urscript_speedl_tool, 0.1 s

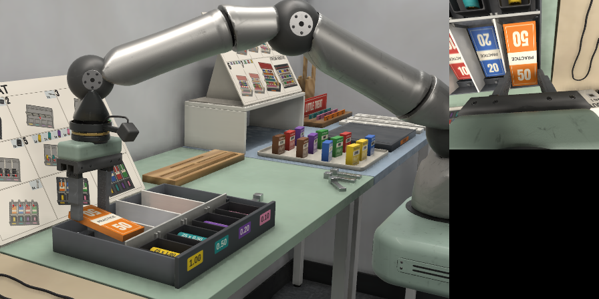R -223 339 1007, -2 100 -5, -50 -5 -86, 55. Base. Camera 415, 0 22 97, 100 -2 0

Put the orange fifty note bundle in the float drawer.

speedl(in_tool([0.001, -0.005, 0.004, 0.00, 0.00, 0.00]), a=5)
rq_move(150)
set_base([0.000, 0.000, 0.00])
